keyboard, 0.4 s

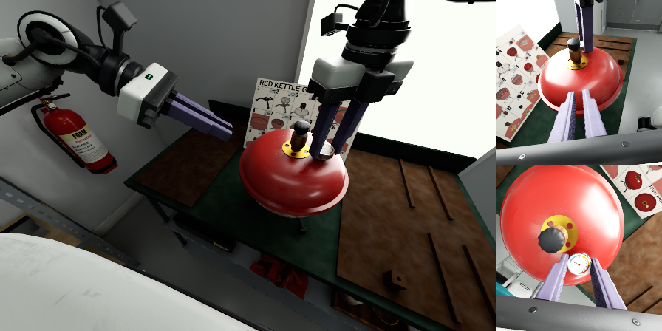R 164 227 270, 0 100 2, 97 -1 23, 39. L -50 198 294, 82 57 4, 5 0 -100, 13. Base. Camera 502, 0 72 70, 100 0 0

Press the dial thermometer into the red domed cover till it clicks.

R> f9 s1 x12
